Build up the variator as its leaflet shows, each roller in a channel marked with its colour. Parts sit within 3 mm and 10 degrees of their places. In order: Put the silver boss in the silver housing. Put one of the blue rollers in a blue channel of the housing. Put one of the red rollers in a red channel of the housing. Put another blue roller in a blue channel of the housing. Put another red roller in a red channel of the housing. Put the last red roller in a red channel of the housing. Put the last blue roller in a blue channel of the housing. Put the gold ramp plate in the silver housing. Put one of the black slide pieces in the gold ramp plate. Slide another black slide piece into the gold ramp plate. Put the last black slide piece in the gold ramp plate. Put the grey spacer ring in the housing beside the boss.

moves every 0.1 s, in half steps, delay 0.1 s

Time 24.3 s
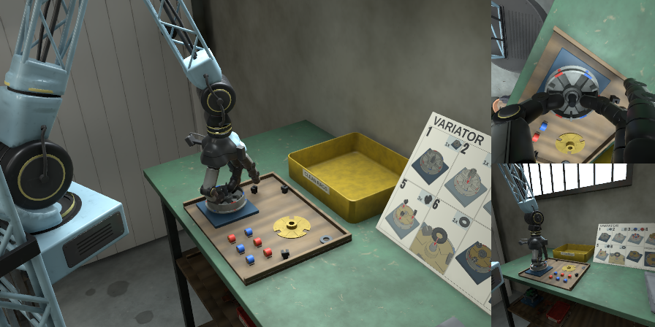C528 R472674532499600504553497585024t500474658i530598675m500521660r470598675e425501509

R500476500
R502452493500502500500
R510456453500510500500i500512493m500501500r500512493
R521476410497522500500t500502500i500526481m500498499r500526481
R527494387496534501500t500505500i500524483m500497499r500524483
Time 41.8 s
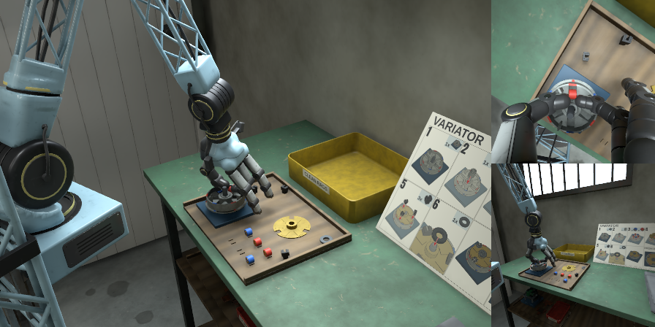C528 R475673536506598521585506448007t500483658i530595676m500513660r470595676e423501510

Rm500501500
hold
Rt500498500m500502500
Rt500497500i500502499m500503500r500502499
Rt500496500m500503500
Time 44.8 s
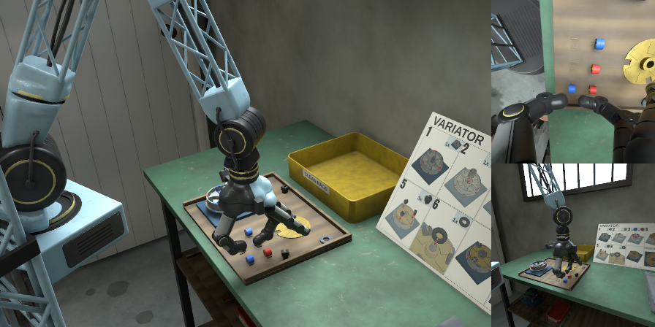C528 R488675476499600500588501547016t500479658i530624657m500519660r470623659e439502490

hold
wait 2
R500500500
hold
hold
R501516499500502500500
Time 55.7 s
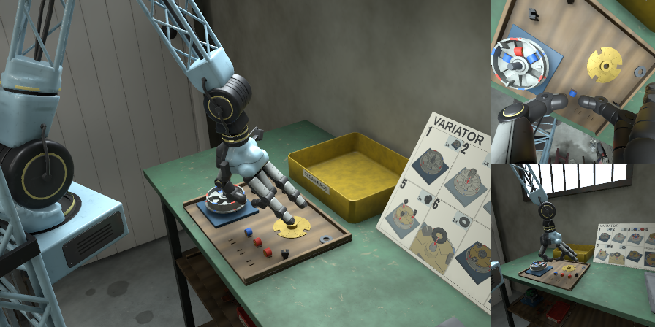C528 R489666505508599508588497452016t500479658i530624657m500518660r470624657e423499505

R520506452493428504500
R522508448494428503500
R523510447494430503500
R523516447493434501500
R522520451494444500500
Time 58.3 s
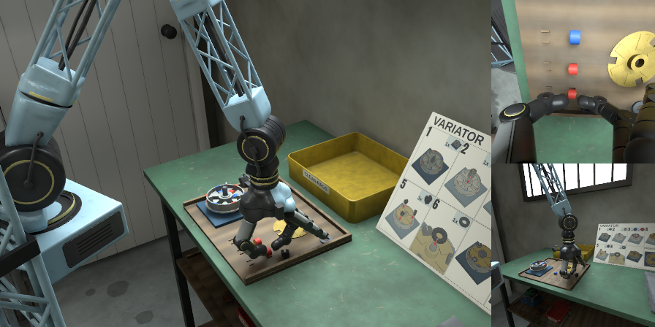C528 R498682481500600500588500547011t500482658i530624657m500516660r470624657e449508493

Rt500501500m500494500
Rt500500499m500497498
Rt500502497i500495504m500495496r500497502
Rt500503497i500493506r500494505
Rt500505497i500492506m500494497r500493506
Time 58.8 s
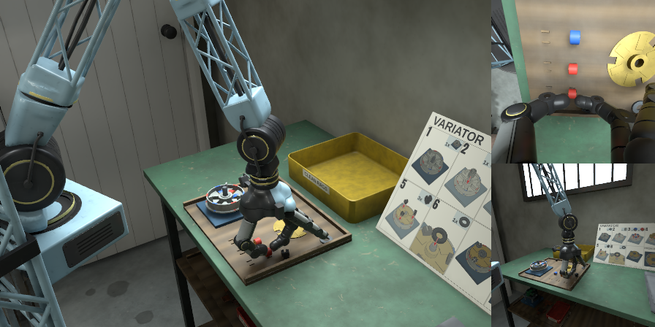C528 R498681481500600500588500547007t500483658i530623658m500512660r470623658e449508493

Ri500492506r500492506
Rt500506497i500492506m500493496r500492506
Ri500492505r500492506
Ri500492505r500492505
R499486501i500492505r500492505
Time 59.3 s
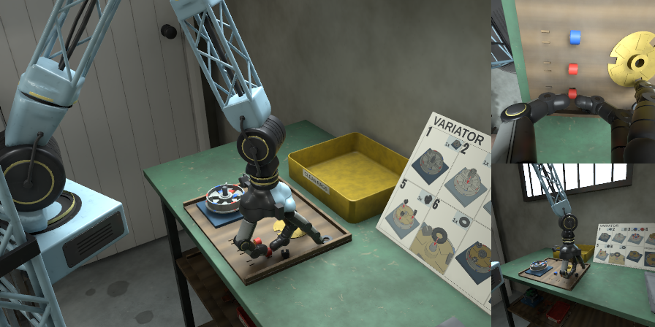C528 R498682481500600500588500547007t500483658i530611668m500513660r470612667e449508493

R499462504i500492505
R487442521501490501500i500492505r500494503
R470432549504472504500
R452438574506454509500i500496502r500495503
R444454591506440511500r500495502
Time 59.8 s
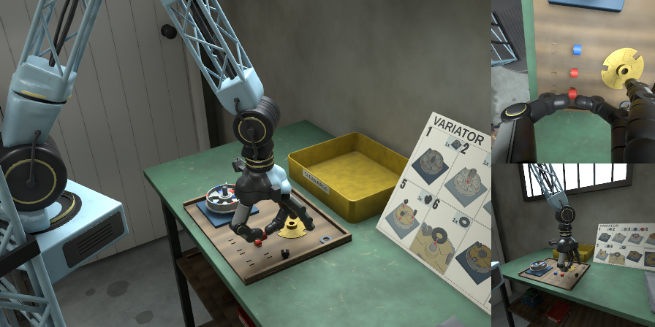C528 R496673484499600501586500552007t500483658i530600674m500513660r470602673e437502492

R441472600505432514500
R439484604505428517500
R438492605504428516500i500498500r500498501
R438502605501434516500
R441512597500444514500
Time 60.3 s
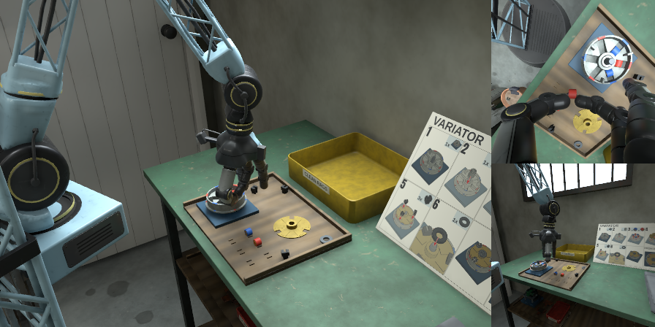C528 R479663512486599500536505593007t500483658i530596676m500513660r470596675e427498495

R451518581500458511500
R465522559501474507500
R478524535
R488520517501498501500
R497510506501500501500
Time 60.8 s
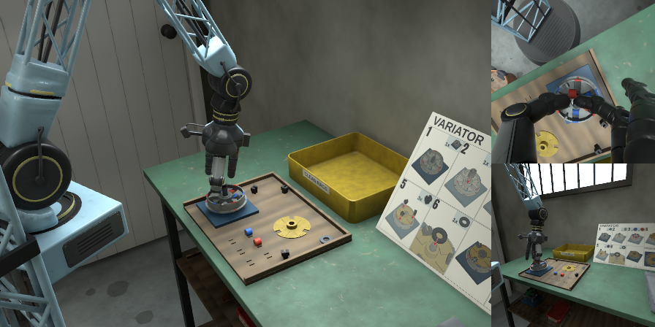C528 R467668531480598493503508600007t500483658i530595676m500513660r470595676e429501505

hold
hold
hold
hold
R500506503
R500512503
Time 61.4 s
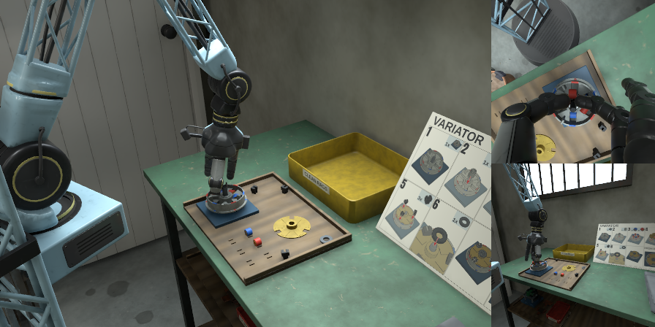C528 R467669532479598494503507600007t500483658i530595676m500513660r470595676e430502506

R500516503
R500514500
R500510500
R500506500
R500504503
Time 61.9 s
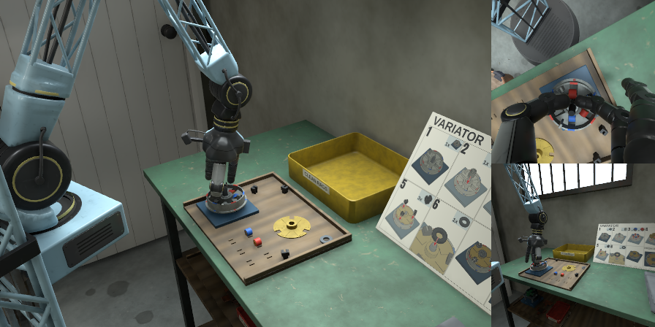C528 R467672532479598494503507600007t500483658i530595676m500513660r470595676e433504507

R499502504
R500500506
R500500506
R500502503
hold
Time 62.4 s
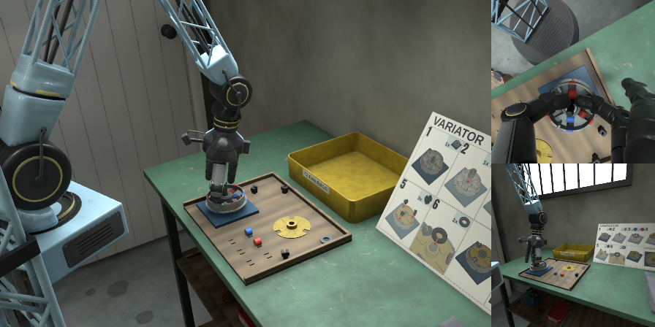C528 R467673533479598494503507600007t500483658i530595676m500513660r470595676e433504508

R500502500
R500502497
R500502497
R500502497t500505497m500495498
Rt500503498i500503499m500497499r500503498
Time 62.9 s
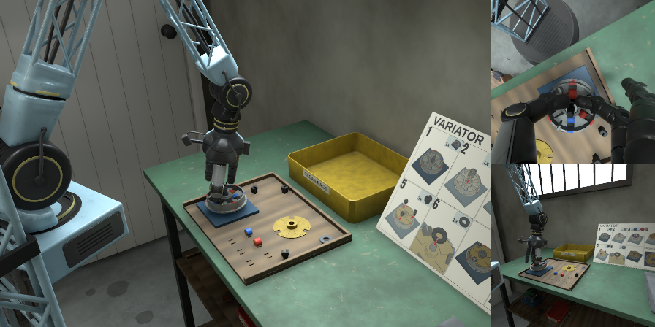C528 R467673533479598494503507600007t500483658i530595676m500513660r470595676e433504508

Ri500507497r500507496
Ri500509496r500509496
Ri500507496r500508496
hold
Ri500503498r500503498
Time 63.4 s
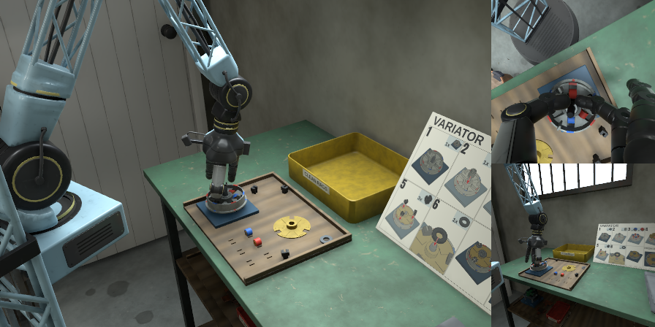C528 R467674533479598494503507600007t500483658i530603672m500513661r470604672e433505508

hold
hold
Rt500501499m500498499
Rt500499500i500499500m500499500r500499501
Rm500501500
Rt500499500
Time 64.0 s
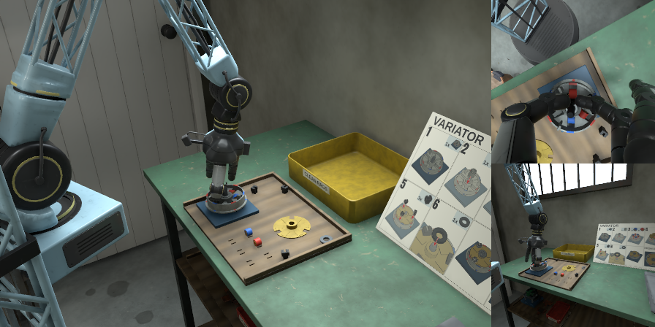C528 R467674533479598494503507600007t500483658i530606670m500513661r470607670e433505508

Rt500498500i500503499m500503500r500502499
Rt500497500i500505498m500504500r500504497
Rt500498500i500507496r500506496
Ri500504497
hold
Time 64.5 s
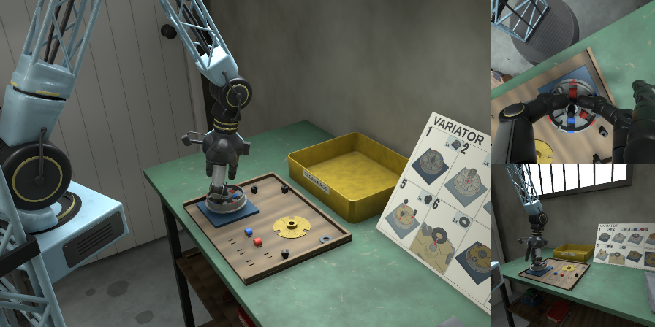C528 R467674533479598494503507600013t500481658i530611668m500517661r470610668e433504508

hold
R501478496501498499500r500501499
R506456492501492499500m500501500
R516450473503468497500i500506496r500506496
R526460455501444496500t500499500i500508494r500509493
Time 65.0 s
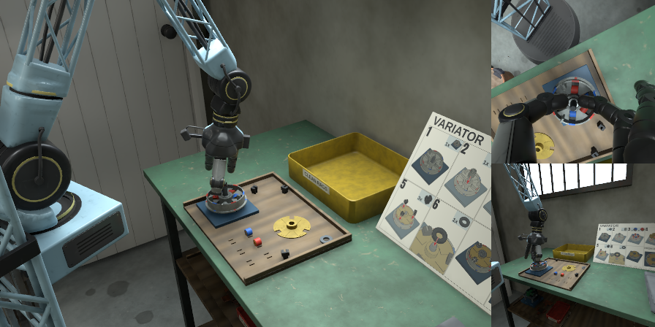C528 R468668531480598494498506600014t500480658i530612666m500518661r470613666e430502505

R532474447503432494500i500509494r500509493
R529484449503428494500i500507494r500506495
R529492452504428496500r500504496
R527496457506428494500i500501498
R525498456506428494500i500503497
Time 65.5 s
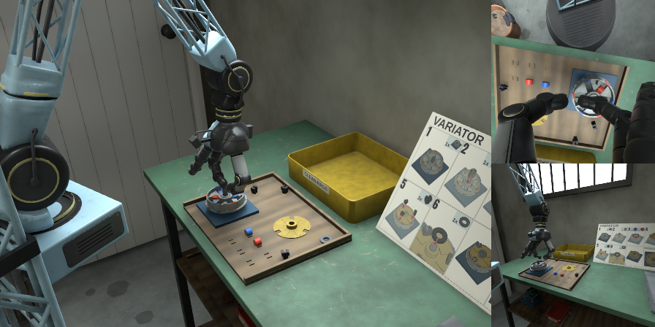C528 R476662518491599488438504578015t500480657i530620661m500518661r470623658e426498495

R523500458507428496500i500503497
R526504458509428497500i500503497r500501500
R525508456507428499500i500503497r500501500
R525510459507430499500i500503497
R525510459508434500500
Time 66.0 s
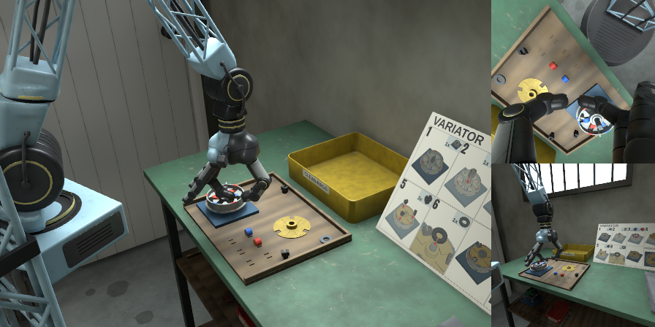C528 R483663506500600492403502522015t500480657i530617664m500518661r470625656e427496486

R525516456507436502500e524506465
R526522458507436502500i500506495
R520522466506448503500
R513520476504464501500
R510520485501476501500i500505496
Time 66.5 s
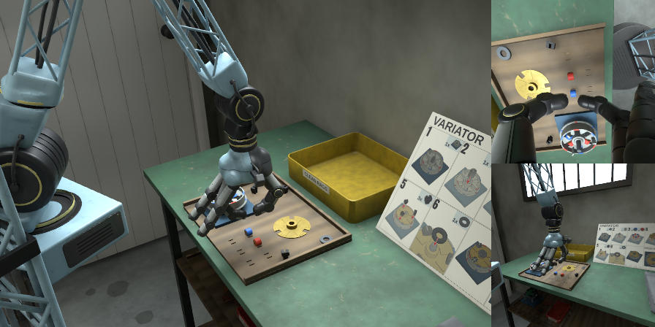C528 R489668496500600498405500468015t500480657i530618663m500518661r470625657e435498475

R509520486501480501500i500505496
R509520486501482501500i500505496e535518447
R506524492501488499500i500504496e533518459
R503522497501494499500e527516476
R501512499i500503497
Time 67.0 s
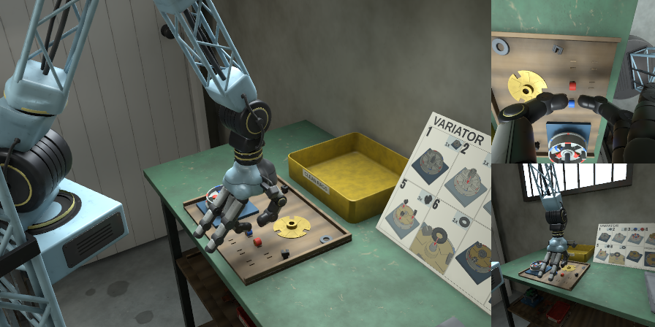C528 R491674493500600499412500453015t500480657i530622659m500518661r470625657e443502465

hold
R499500501500500500500
R500500500i500504496
hold
hold
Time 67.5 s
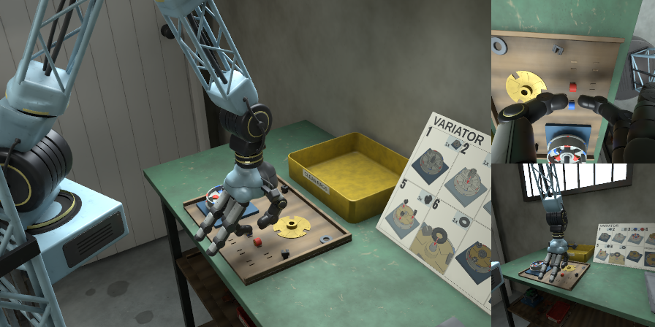C528 R491675493500600500412500453015t500480657i530622659m500518661r470625657e445504464

hold
R499516499e516510496
R499530496e530518490
R500532497e531520492
R500524500e524516496
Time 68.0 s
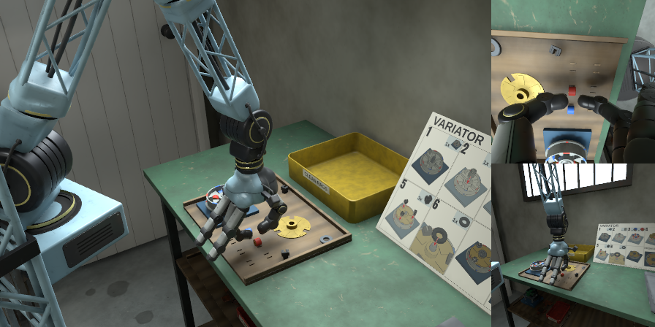C528 R491679493500600500412500453015t500480657i530622659m500518661r470625657e449506462

R499512501e513508499
Re503502500
hold
Rt500501500i500503497m500498499
Rt500505500m500494499
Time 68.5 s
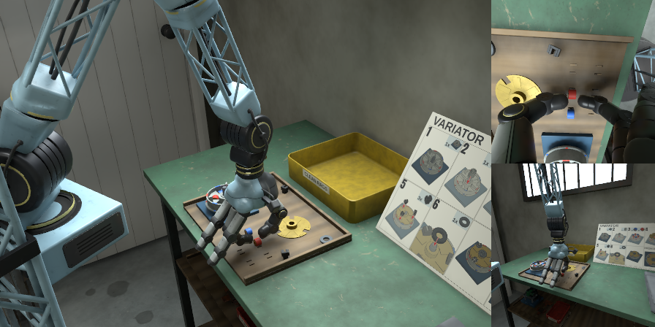C528 R491682493500600500412500453015t500480657i530622659m500518661r470625657e452508462

hold
Rm500495500
Rt500504500m500495500
Rt500500499i500503497m500498498
Rt500502498i500500499m500495497r500497503
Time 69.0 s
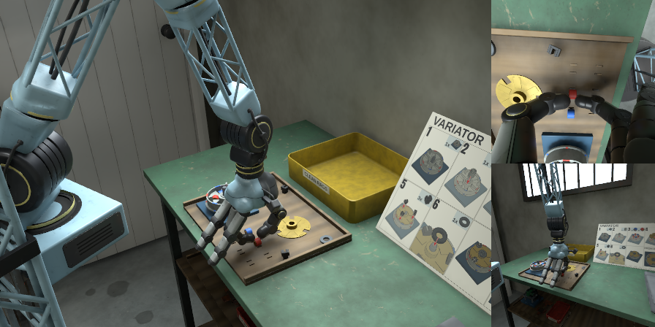C528 R491681493500600500412500453006t500483658i530621660m500513661r470625657e452508462

Rt500503497i500496503m500493495r500492507
Ri500493505r500491508
Rt500505497i500494504m500492496r500491507
Ri500497502r500491506
Ri500501500r500492505
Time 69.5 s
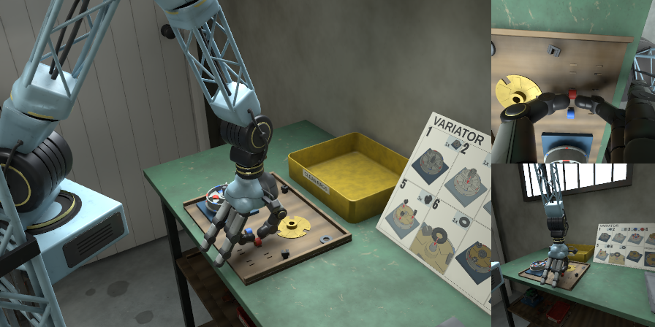C528 R491682493500600500412500453007t500483658i530607671m500513660r470614666e452508462

Ri500502499r500492505
R500496500r500492505
R497476503r500492505e480488480
R493452513499500499500e464478468
R478440544493500493500e452472491
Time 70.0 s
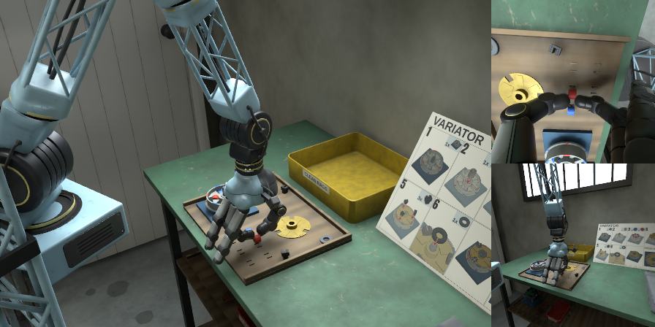C528 R490678493500600500412500453007t500483658i530609670m500512660r470602673e450507460

R461446577487500490500e456474523
R452464594485500487500e477484542
R455480594486500486500e499498545
R458492589487500487500e514506548
R461500580490500490500
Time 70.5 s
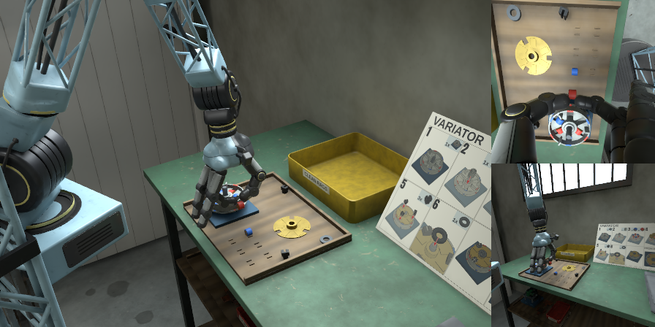C528 R480668514511599489412504453007t500483658i530609670m500512660r470600674e442501466

R468506562494500494500
R478510541497500497500
R488508522
hold
hold
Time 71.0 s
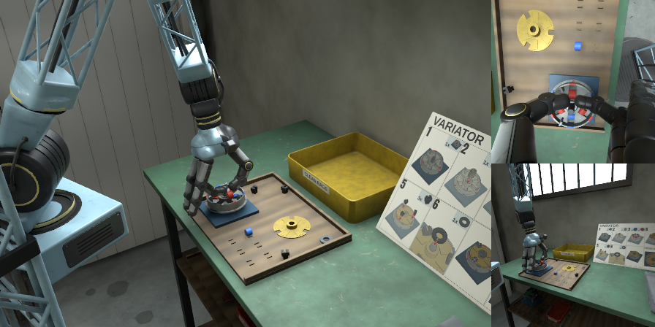C528 R474669526515598484412506453007t500483658i530609670m500512660r470600674e445504477

hold
hold
hold
R501506501
R500512503
R500514503
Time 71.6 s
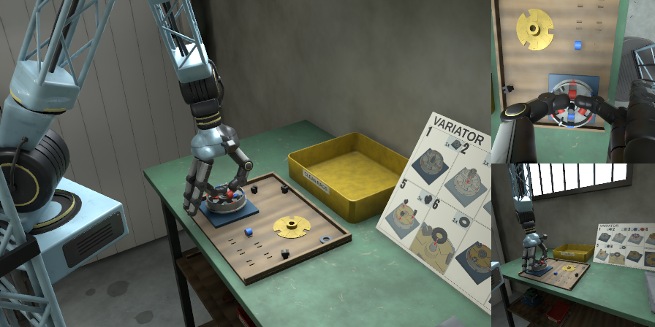C528 R474669526515598484412506453007t500483658i530609670m500512660r470600674e446504478

R501512501
R500510500
R500508500
R499504499
R497502497
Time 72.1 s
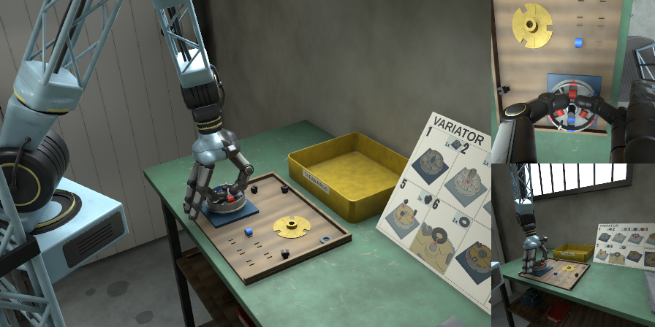C528 R474673527515598484412506453007t500483658i530609670m500512660r470600674e448506479

R496502499
R496500499
R496500499
hold
R500502500
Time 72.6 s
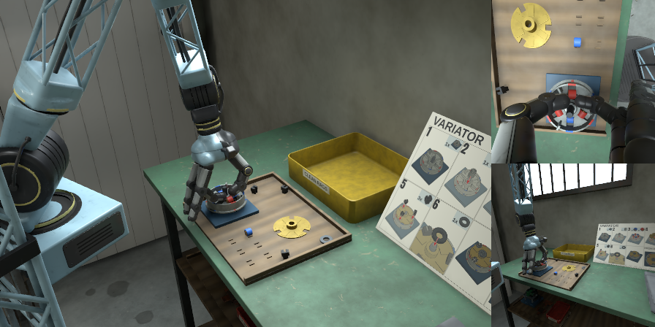C528 R473673527515598485412506453007t500483658i530609670m500513660r470600674e448506480

R503504500
hold
R504500501
hold
R501500501
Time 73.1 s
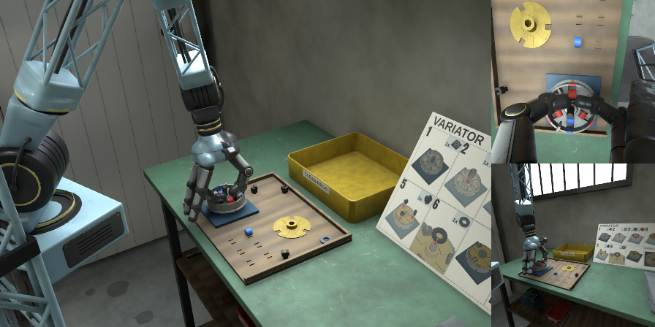C528 R474673527515598484412506453007t500483658i530609670m500513660r470600674e449506480

hold
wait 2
Rt500503499m500496498
Rt500499500m500499500
Rm500501500
hold
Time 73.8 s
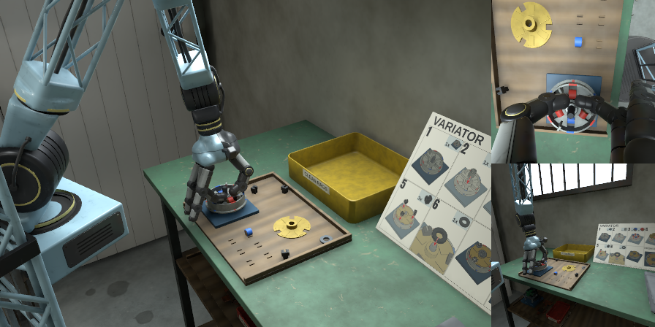C528 R474673527515598484412506453007t500483658i530609670m500513660r470600674e449506480

Rt500498500m500502500
Rm500502500
Rt500496500m500503500
hold
Rt500496500
hold
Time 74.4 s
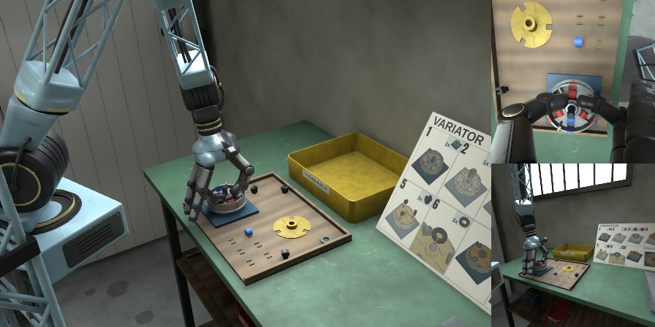C528 R474673527515598485412506453013t500479657i530609670m500516660r470600674e449506480

hold
Rt500499501
hold
Rt500500501
hold
R504492493
R507476482501500501500t500501501
R517472461506500506500e468478456
R528484440511500511500t500502500i500505496m500501500r500508495e468480450
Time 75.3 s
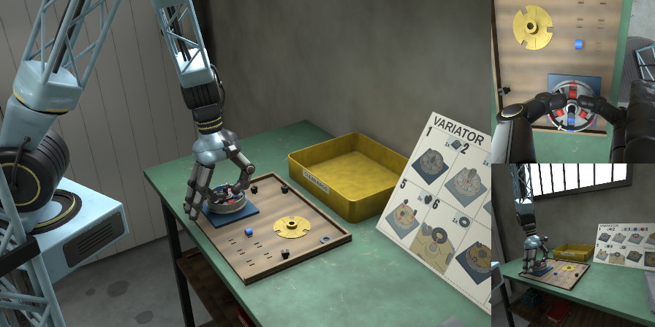C528 R475671525515598485412506453015t500478658i530609670m500516660r470600674e447505478

R536498428515500516500i500508494m500502500r500514491e477486447
R536506428515500516500t500501500i500509493r500519487e494496448
R532516435513500513500i500511491r500515489
R528524448510500510500i500509493r500510492
R517526466508500506500r500506495
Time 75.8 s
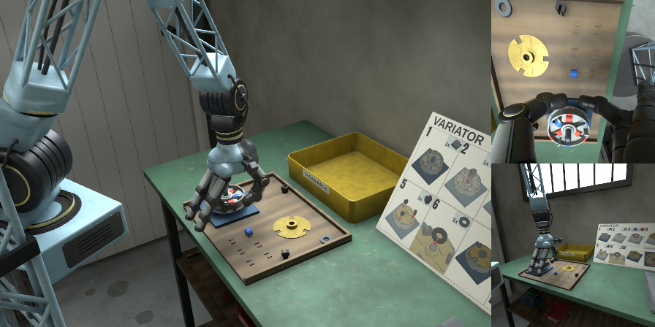C528 R483671508503600496412501453016t500479658i530618663m500518660r470618663e444503463

R509522483i500503497
R503512494500500500500r500502498
Ri500503497
hold
R497500500500500500500
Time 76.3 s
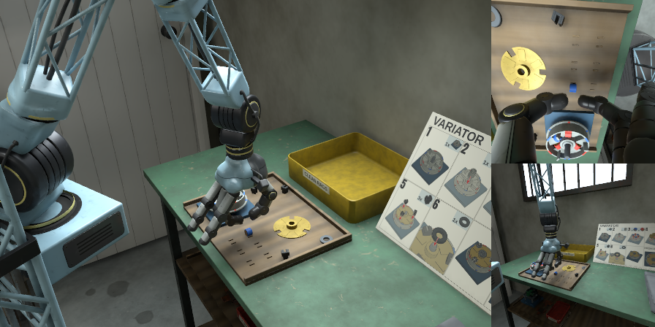C528 R486675503500600500412500453016t500479658i530621660m500518660r470624658e449506458

hold
R500500500i500504496
hold
hold
R500514500
R500530500
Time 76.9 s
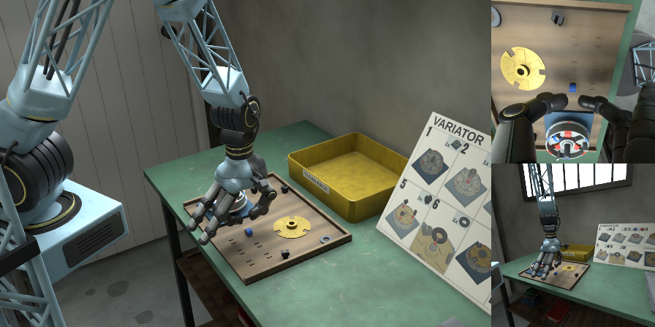C528 R485675503500600500412500453016t500479658i530622659m500518660r470624657e449506458

R500532500
R499524499
R499512499
hold
hold
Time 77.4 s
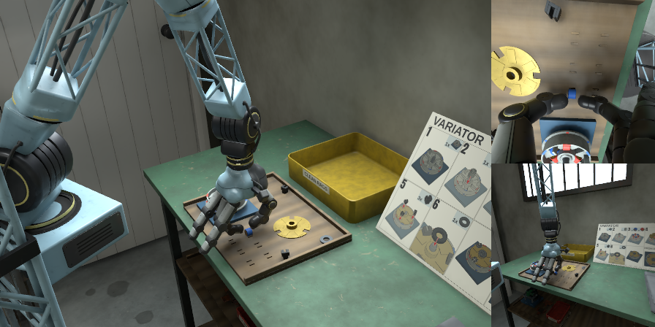C528 R485682503500600500412500453016t500480658i530622659m500518660r470624657e454509460

Rt500502500i500503497m500498500
Rt500505500m500495500
Rm500495500
Rt500505500i500503497m500495500
Rt500504500m500495500
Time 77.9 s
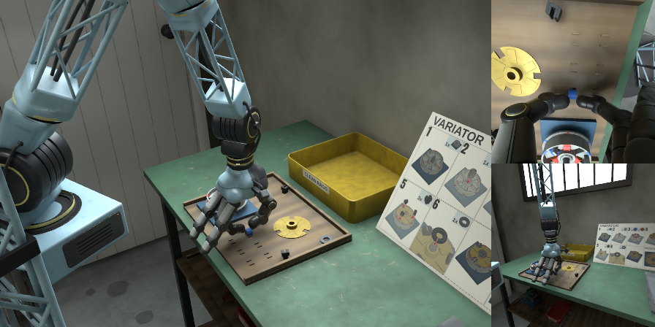C528 R485682503500600500412500453008t500483658i530621660m500515660r470624657e454509461

Rt500500499m500498499
Rt500501498i500502498m500496497r500498502
Rt500503496i500499501m500493495r500493506
Rt500504497i500495504m500492496r500493506
Rt500505497i500493506r500492506
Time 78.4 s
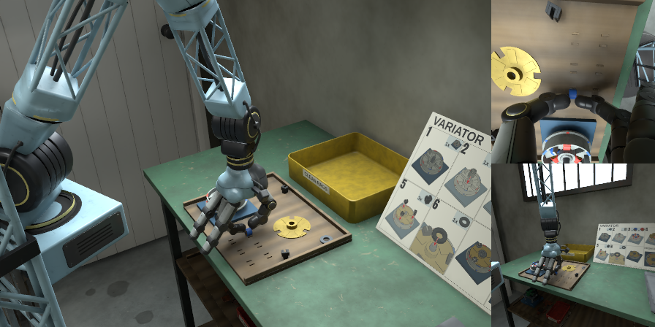C528 R485682503500600500412500453007t500483658i530619662m500513660r470622659e454509461

Ri500492506r500492506
Ri500493505r500492506
Rr500492505
R500496500i500499501r500492505
R500476500500502500500r500492505
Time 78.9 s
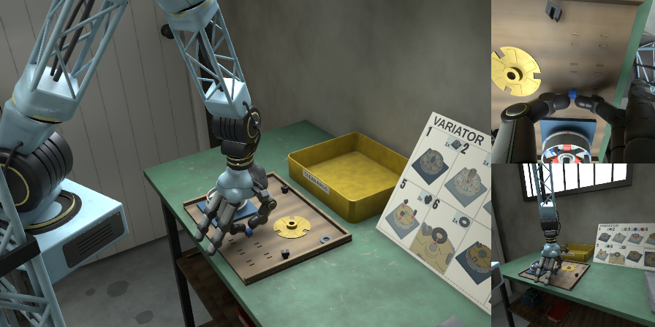C528 R485682503500600500412500453006t500483658i530607671m500513660r470610668e454509461

R497454506497508500500i500501499r500492505
R484440521493532498500r500493504
R474438539489558500500
R467452549484570501500i500497502
R467470552484570504500
